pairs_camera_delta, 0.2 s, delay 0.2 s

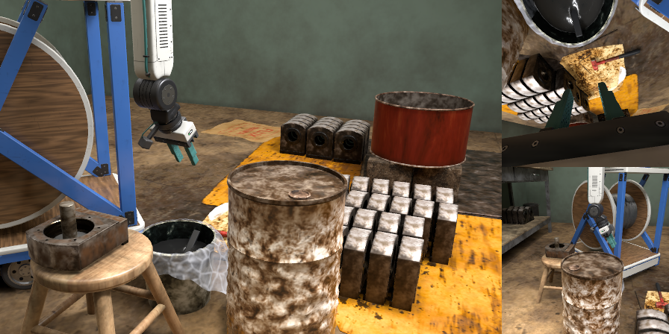R -173 -23 1332, 24 68 69, -86 -17 47, 40. Camera 807, 2 -95 -32

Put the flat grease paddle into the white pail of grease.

done
